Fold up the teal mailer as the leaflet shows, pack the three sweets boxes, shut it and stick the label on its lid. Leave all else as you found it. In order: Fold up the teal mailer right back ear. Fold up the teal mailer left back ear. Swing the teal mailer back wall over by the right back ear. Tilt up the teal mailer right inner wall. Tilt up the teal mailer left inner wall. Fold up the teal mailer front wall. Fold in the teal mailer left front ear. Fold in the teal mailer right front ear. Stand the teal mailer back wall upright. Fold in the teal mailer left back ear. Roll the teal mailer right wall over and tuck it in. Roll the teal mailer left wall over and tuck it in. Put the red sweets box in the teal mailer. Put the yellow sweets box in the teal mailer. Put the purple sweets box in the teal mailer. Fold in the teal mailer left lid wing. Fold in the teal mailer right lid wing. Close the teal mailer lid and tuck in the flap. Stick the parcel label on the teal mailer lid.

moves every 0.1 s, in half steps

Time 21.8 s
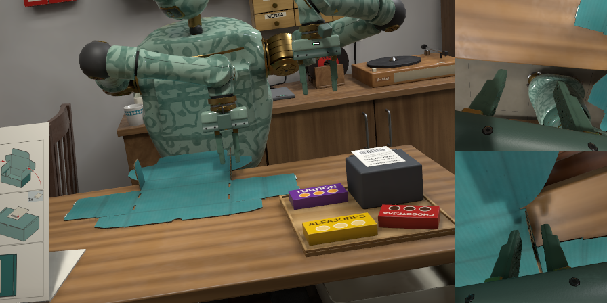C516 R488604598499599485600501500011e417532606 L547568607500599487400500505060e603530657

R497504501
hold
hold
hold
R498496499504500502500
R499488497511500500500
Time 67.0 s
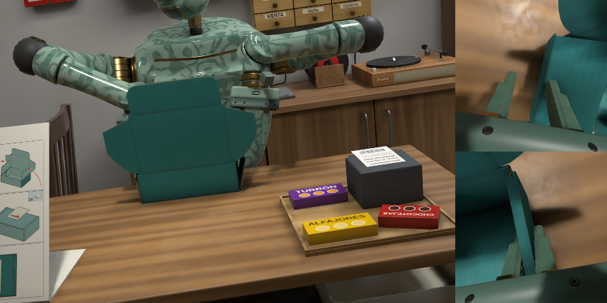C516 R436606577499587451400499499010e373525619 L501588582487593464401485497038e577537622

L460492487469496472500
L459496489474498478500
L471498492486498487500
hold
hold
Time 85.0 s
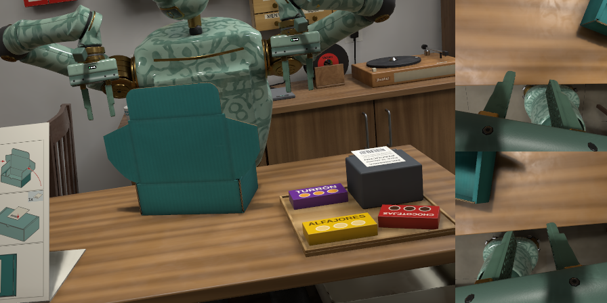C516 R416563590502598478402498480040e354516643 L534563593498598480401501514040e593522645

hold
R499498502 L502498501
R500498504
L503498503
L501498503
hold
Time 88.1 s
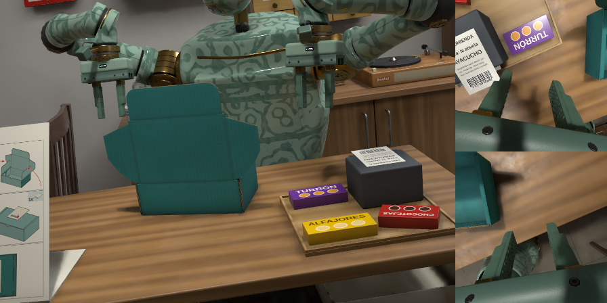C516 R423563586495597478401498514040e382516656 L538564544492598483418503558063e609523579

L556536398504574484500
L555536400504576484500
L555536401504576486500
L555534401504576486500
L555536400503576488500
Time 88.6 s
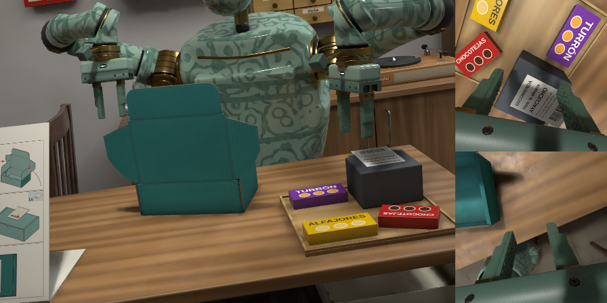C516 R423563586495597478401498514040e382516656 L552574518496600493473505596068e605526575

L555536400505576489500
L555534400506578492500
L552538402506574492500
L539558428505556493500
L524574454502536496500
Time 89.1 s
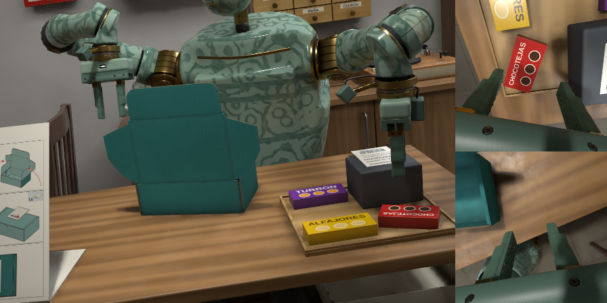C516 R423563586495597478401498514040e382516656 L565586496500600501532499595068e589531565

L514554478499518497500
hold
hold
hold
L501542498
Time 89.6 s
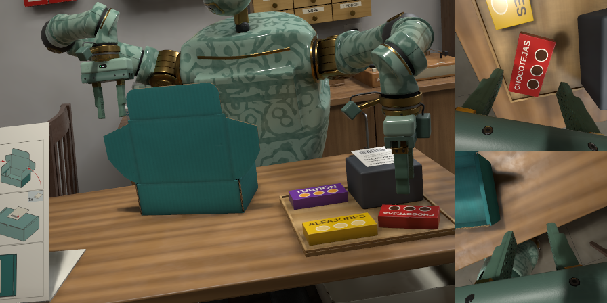C516 R423563586495597478401498514040e382516656 L566591494501600500537499593068e587534563

L504580495500502500500
L503582497
L501554498500500500496
L499526502
L499508502499500502496
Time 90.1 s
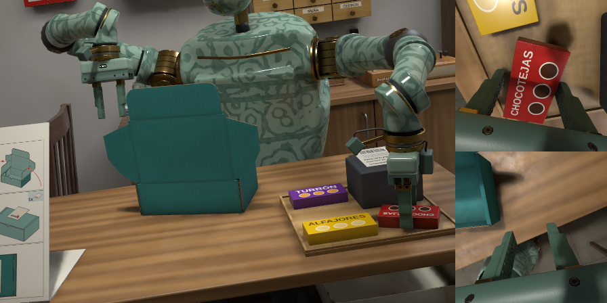C516 R423563586495597478401498514040e382516656 L566606494502600501537499593064e587543562

hold
L502498501500500500496
hold
L500498500500500500496
hold
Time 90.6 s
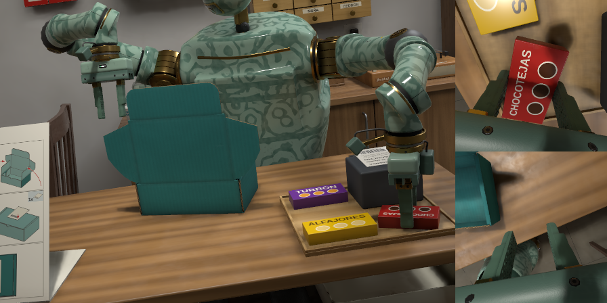C516 R423563586495598478401498514040e382516656 L567607494501600501537499593054e588543562

L499498502500500500496
hold
L502498501498500499496
L502498501498500499505
L502498501500500500500
hold
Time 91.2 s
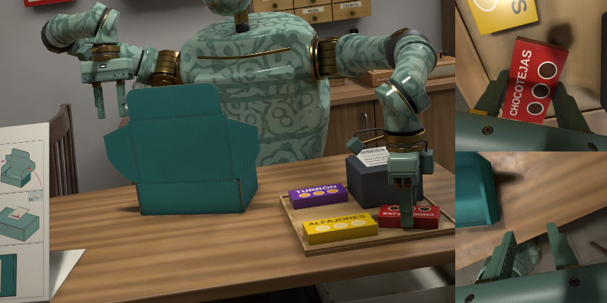C516 R423563586495598478401498514040e382516656 L567606494501600500537499593053e588543562

hold
L499498502
L499490502
L500448500
L499402502
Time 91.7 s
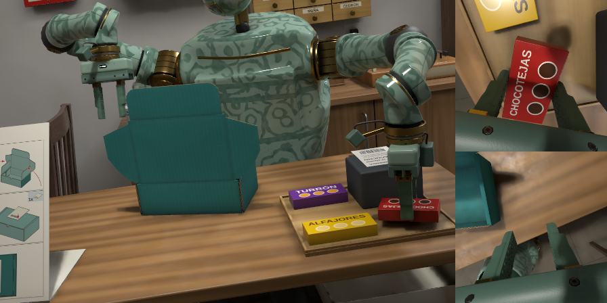C516 R423563585495598478401498514040e382516656 L567600493501600500537499593053e588541562

L491384511500504500500
L481396525500510500500
L459428550500520500500
L440458575500530500500
L425478590502536501500
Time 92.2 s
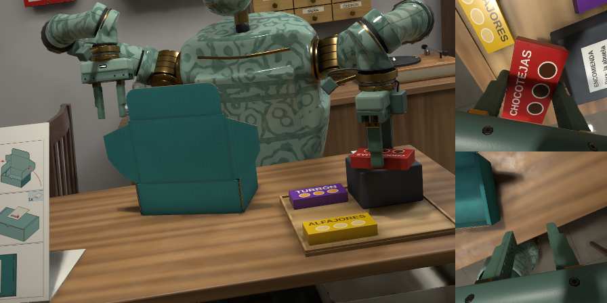C516 R423563586495598478401498514040e382516656 L559581503501600499549500587053e592528567

L419488594502538501500
L415496594502538501500
L413500594502540501500e498484506
L413502594502540501500e487484501
L411504593502540501500
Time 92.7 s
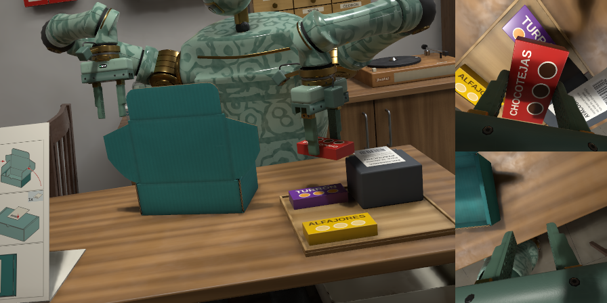C516 R423563586495598478401498514040e382516656 L534580528502600499578499562053e594523570

L411504593502538501500
L410506590502538501500
L408506585502540501500
L403506576501540503500
L395506560501540503500
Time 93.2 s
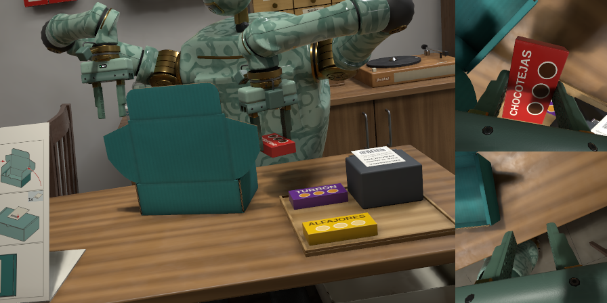C516 R423563586495598478401498514040e382516656 L510581549501600499595499532053e582521566

L384506542500540500500
L379508529500540500500
L375508523501538503500
L374508521501538503500
L374506521499540502500
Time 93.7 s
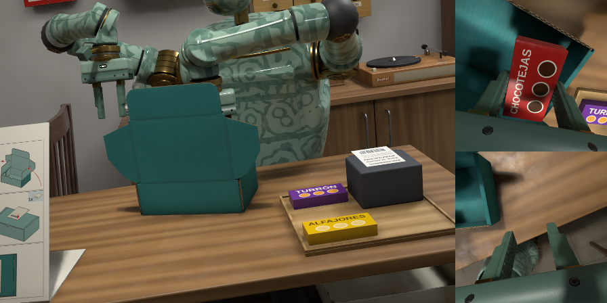C516 R423563586495598478401498514040e382516656 L482583555502600500600498501053e553521565

L372508520499540502500
L381506519499536502500
L423504513499524502500
L469502507
hold
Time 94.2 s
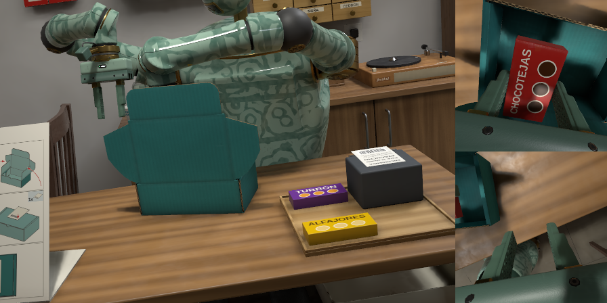C516 R423563586495597478401498514040e382516656 L460585558502600499597498476053e530525571

hold
L500538500
L502578501
L504594502
L503584499
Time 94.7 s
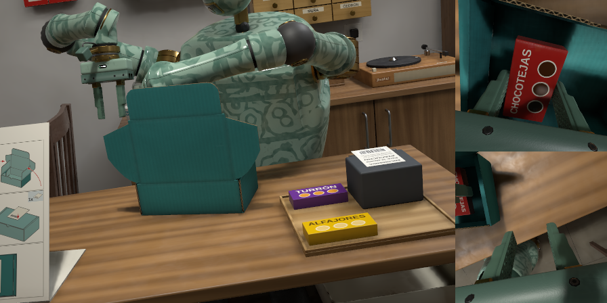C516 R423563586495598478401498514040e382516656 L460600558501600499597498476053e530532569

L501562503
L501538503500500500510
L501516503
hold
hold
hold
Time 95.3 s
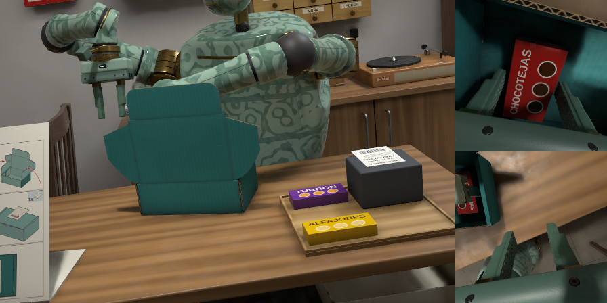C516 R423563586495597478401498514040e382516656 L460607558502600499597498476063e529537567

L500456500
L500414500
L500392500
L510398502501496503505
L547420502500478504500
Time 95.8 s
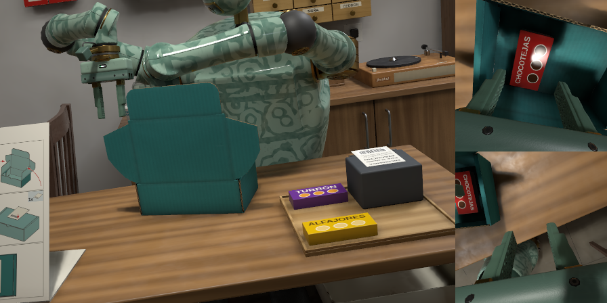C516 R423563586495598478401498514040e382516656 L461585558500600499598500478068e531526570

L588442502501458507500
L612454502502446510500
L618460498502442510500
L614470487505442509500
L611480473506444507500
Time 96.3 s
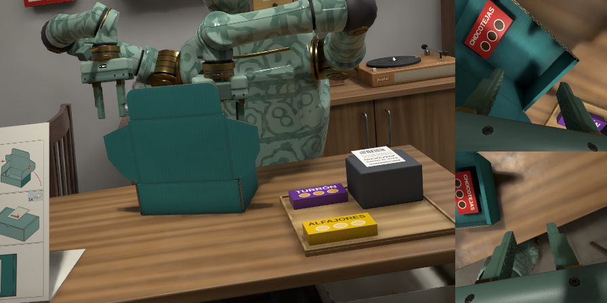C516 R423563586495597478401498514040e382516656 L486576557492600498597508521068e562519565

L609492457508444508500
L608500444507444509500
L604504438507444509500
L598506433508444508500
L584508420510444506500
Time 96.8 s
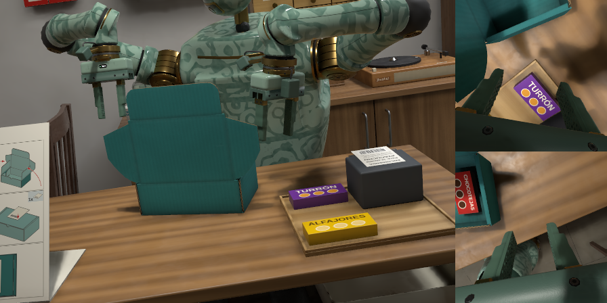C516 R423563586495597478401498514040e382516656 L516576541484599499571512570068e590524568

L566510406510444508500
L549512395511446509500
L537514386511444509500
L531514381512446507500
L530514378512444507500
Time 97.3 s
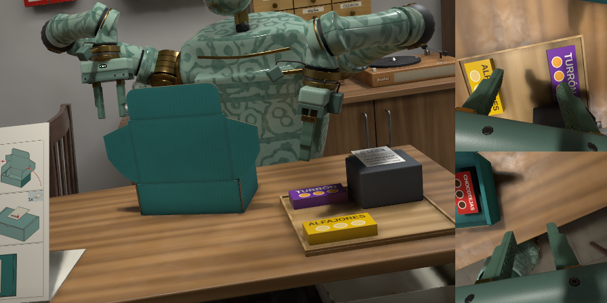C516 R423563586495597478401498514040e382516656 L528579513476597501528506596068e592531566

L529514380511444509500
L528520386510448508500
L522544412506460507500
L513564443503474503500
L505550472499486502500
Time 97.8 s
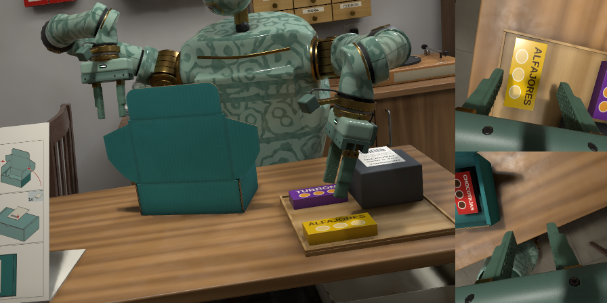C516 R423563586495597478401498514040e382516656 L534589491470596498492499600068e576539560

hold
L498500499498500499500
hold
hold
hold
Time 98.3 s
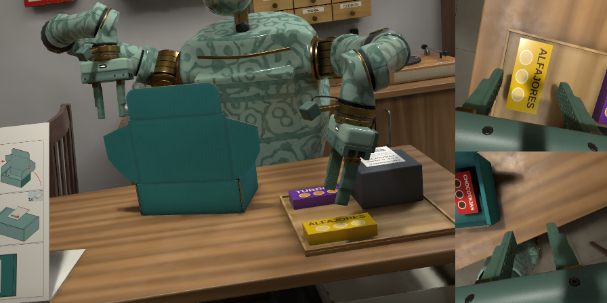C516 R423563586495598478401498514040e382516656 L534590490471596497491500600068e575541559

hold
L500540500500502500500
L503580499
L503584499
L502556501
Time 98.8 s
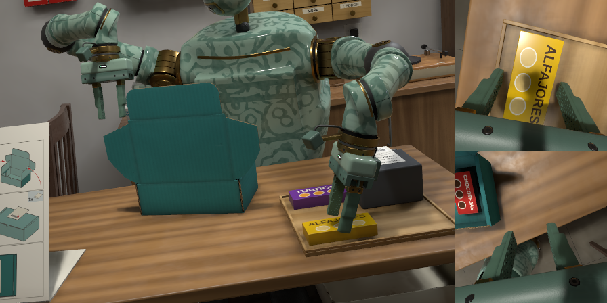C516 R423563585495598478401498514040e382516656 L534604490471596498492500600068e576547559

L499526502
hold
hold
L502498501500500500496
hold
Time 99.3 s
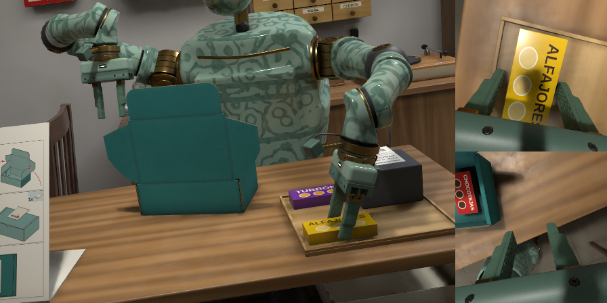C516 R423563586495597478401498514040e382516656 L534606490471596498492500600064e576549559

L502498501500500500496
hold
L499498502500500500496
hold
L500498500500500500496
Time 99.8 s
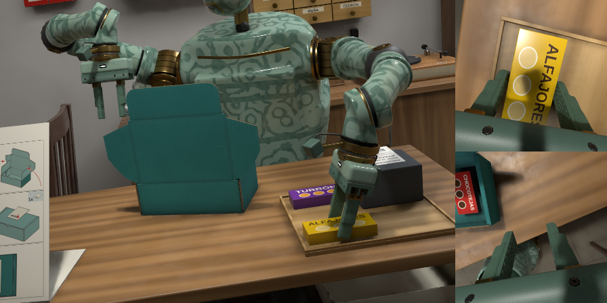C516 R423563586495598478401498514040e382516656 L534606490471596498492500600054e576549559

hold
L501500503500500500496
hold
L501498503500500500496
L500498500500500500505
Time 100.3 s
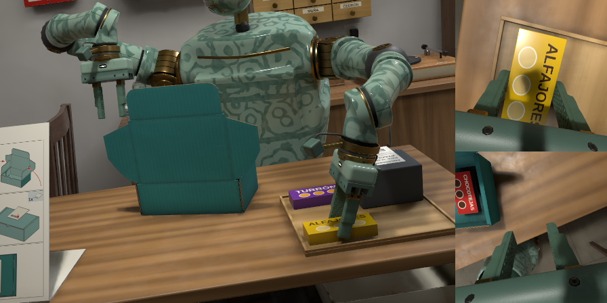C516 R423563586495598478401498514040e382516656 L534606490471596498492500600053e576549559

hold
hold
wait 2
L501492503
L501452503
L501408503
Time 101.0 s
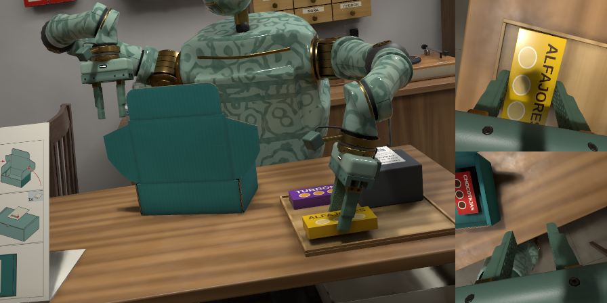C516 R423563585495598478401498514040e382516656 L535600490471596498492500600053e576547559

L499386508500498500500
L499392519500494500500
L500414546501486498500
L502436577502476496500
L502450598502470496500
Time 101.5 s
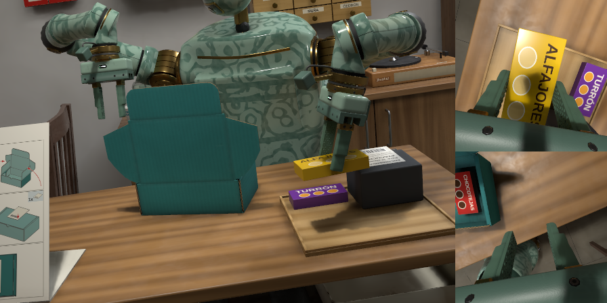C516 R423563586495598478401498514040e382516656 L534578501473596494479500598053e586533563

L499454606503468497500e585468540
L492458607503466497500e562472537
L484460606503466497500e545474532
L474466604503466499500e527474524
L464464602500466500500e512472518
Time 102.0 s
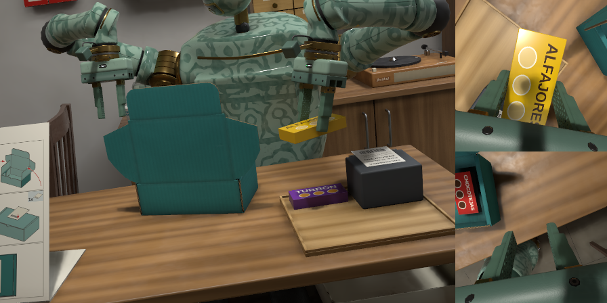C516 R423563586495598478401498514040e382516656 L530568527478597487450500587053e602526573

L457466603501466498500
L452468599501466498500
L446474592500466500500
L442482586500466500500
L435498566499466502500
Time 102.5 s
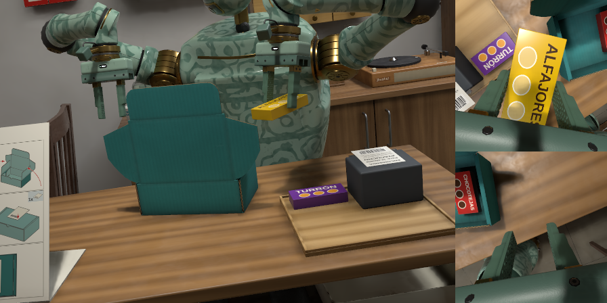C516 R423563586495598478401498514040e382516656 L516561551484597479426502567053e597519574

L425520544499466502500
L415542521499466502500
L409554505497466503500
L406562497497466503500
L405564495496466505500
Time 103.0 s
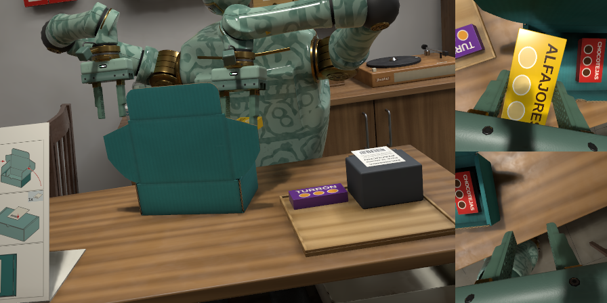C516 R423563586495597478401498514040e382516656 L494574554490596473409502541053e574518566

L405564495496466505500
L413560496496468505500
L444536498497480503500
L478512500
hold
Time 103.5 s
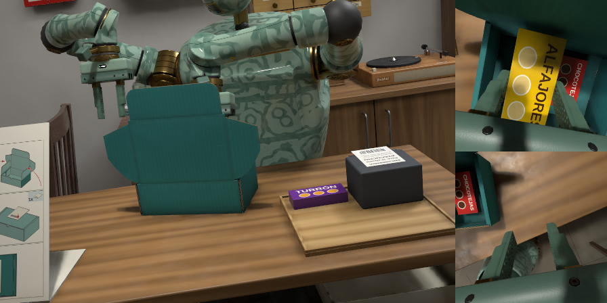C516 R423563586495597478401498514040e382516656 L479584553493595469403501524053e554524564

hold
L500540500
L498580499
L498596499
L500584500
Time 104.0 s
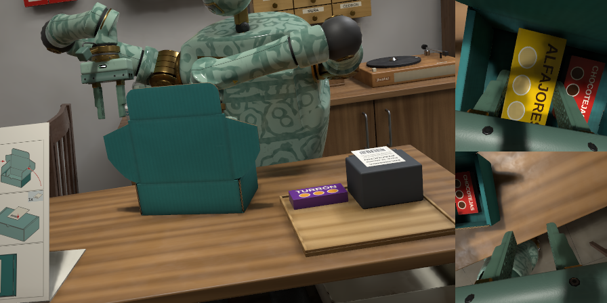C516 R423563586495598478401498514040e382516656 L479599552493595469403501524053e553531561

L501562503
L502540501500502500510
L500518500
hold
hold
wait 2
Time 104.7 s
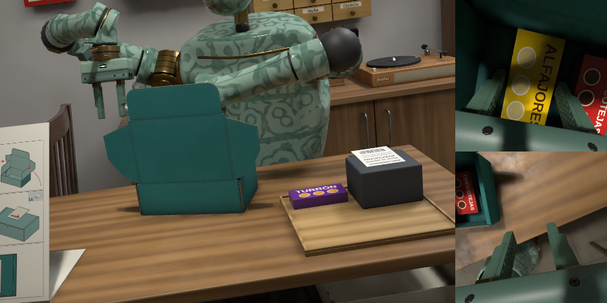C516 R423563586495597478401498514040e382516656 L479607552493595469403501525063e552537560

L502454501
L502412501
L499388502
L507398505501504498505
L545434512504524491500
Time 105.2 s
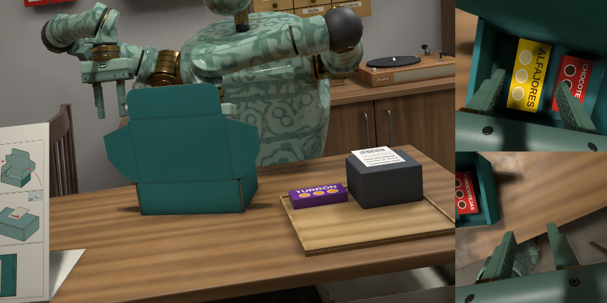C516 R423563586495597478401498514040e382516656 L479590552493595469403501525064e554526563

L585470519509548484500
L608490511512560481500
L609492498512564481500
L604490479512564481500
L600488459514564482500
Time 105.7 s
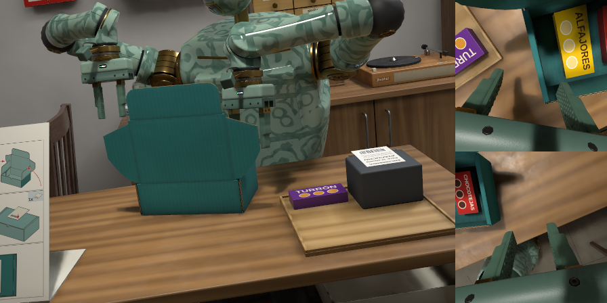C516 R423563586495598478401498514040e382516656 L504582553495598482429509569068e578522565

L596492443515564485500
L589498433514564487500
L583504426514564488500
L575512425513562490500
L555540443511546494500
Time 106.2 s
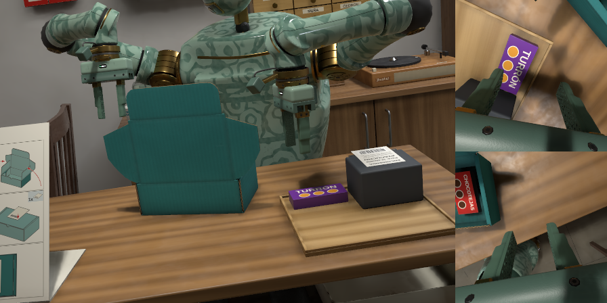C516 R423563586495597478401498514040e382516656 L526582536499600497478503598068e592524569

L534562465506528496500
L515550485501514498500
hold
hold
hold
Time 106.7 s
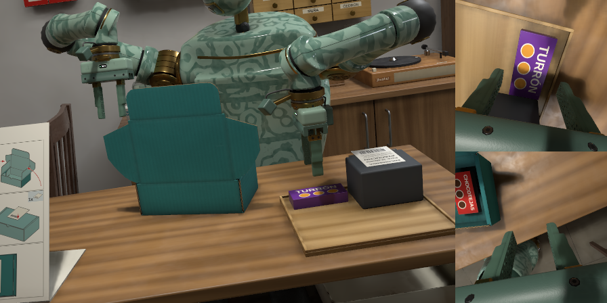C516 R423563586495597478401498514040e382516656 L531591532501600500492500600068e593528567

L502542501e498512495
L503580499501500498500
L504582502
L502556501
L501526503
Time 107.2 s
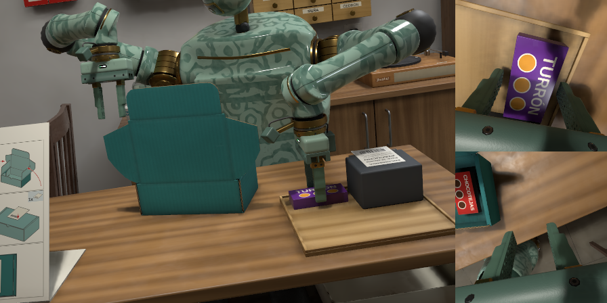C516 R423563585495598478401498514040e382516656 L531606531502600500492500600068e592534565

L499508502
hold
L500498500500500500496
hold
L502498501499500502496
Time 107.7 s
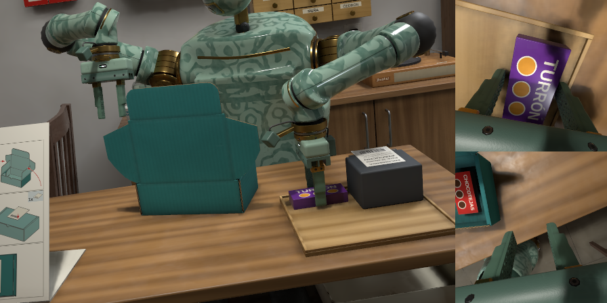C516 R423563586495597478401498514040e382516656 L531607531502600500492500600064e592535565

hold
L501500503500500500496
hold
L500498500500500500496
L500498500
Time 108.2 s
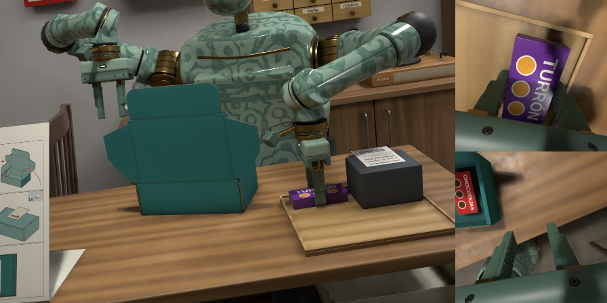C516 R423563586495598478401498514040e382516656 L531607532501600500492500600054e592535565

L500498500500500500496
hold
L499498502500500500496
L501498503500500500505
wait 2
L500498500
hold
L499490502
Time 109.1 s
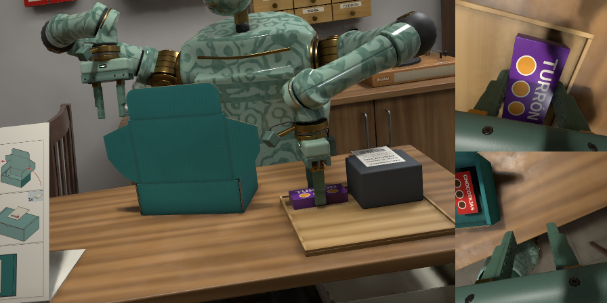C516 R423563586495598478401498514040e382516656 L531607531501600500492500600053e592535565

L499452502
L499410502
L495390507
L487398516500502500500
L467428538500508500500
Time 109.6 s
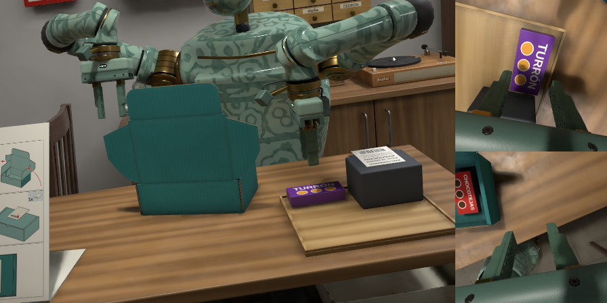C516 R423563586495597478401498514040e382516656 L529585534501600500493501600048e592525568

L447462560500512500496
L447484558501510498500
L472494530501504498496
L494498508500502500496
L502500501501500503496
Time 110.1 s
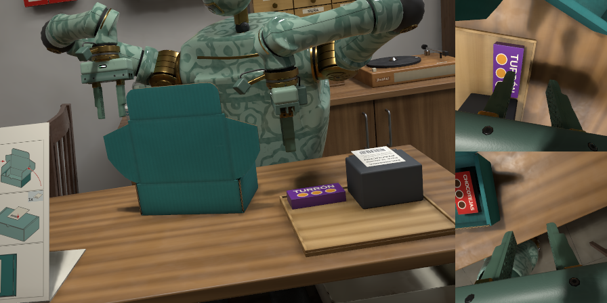C516 R423563586495598478401498514040e382516656 L521582542502600500499500600040e587521568

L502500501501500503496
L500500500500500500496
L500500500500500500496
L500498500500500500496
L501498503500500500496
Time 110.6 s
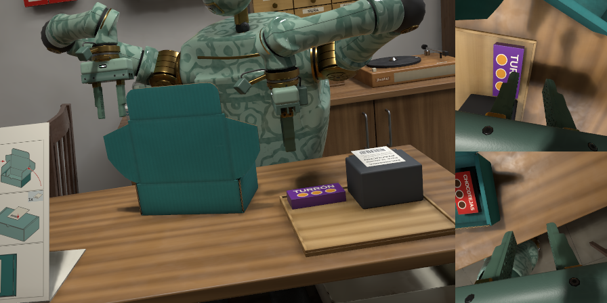C516 R423563586495597478401498514040e382516656 L521582542501600500499500600028e588522568

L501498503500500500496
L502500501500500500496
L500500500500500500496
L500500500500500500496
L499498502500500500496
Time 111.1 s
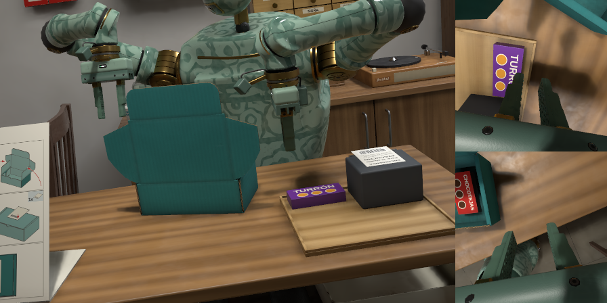C516 R423563586495598478401498514040e382516656 L521582542501600500499500600019e588522568

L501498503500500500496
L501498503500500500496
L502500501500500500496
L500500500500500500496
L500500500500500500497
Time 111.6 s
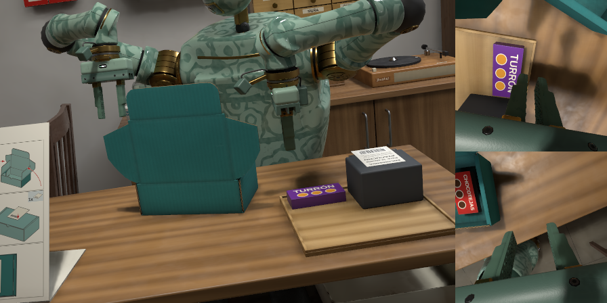C516 R423563586495598478401498514040e382516656 L521582542501600500499500600009e588522568

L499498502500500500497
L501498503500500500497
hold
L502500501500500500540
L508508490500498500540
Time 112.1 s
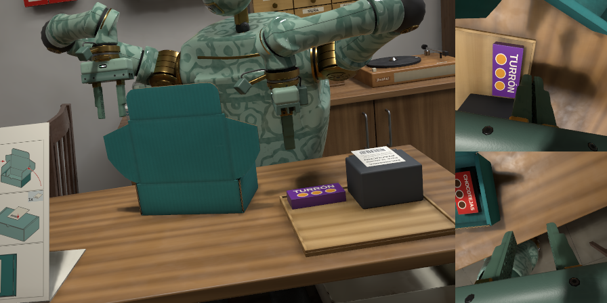C516 R423563586495597478401498514040e382516656 L521582542501600500499500600016e588522568

L520520478500494500540
L528528470500494500537
L530530469498494499500
L530528469498492499500
L530528469500492500500
